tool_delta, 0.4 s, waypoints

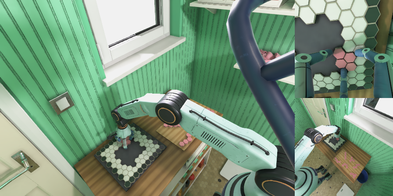R -216 845 573, -7 100 -4, -17 3 98, 63, tips 0 -40 143, 35 20 143, -33 19 142. Base. Camera 872, -6 65 75, 100 9 0

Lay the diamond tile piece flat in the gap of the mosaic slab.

R479504482500499511483t500510492i494497494m505497494 B500500500
